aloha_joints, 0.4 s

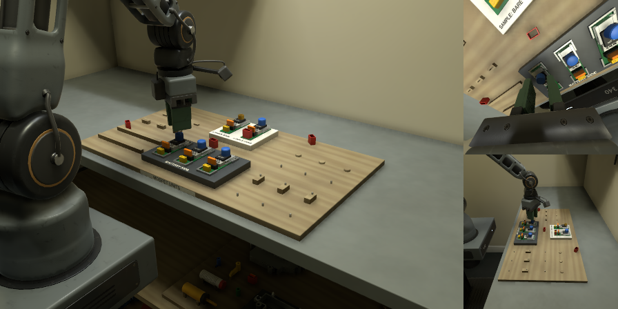R joints -10 12 121 0 46 41, 427 64 84, 1 0 -100, -51 -86 -1, 24. Torso joints 462. Base. Camera -215 -549 426, 72 54 -43, 59 -81 -2
[-0.172, 0.211, 2.110, -0.001, 0.810, 0.710, 0.25, 0.462, 0.000, 0.000, 0.000]

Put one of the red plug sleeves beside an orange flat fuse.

[-0.067, 0.389, 1.947, -0.002, 0.802, 0.277, 0.28, 0.462, 0.000, 0.000, 0.000]
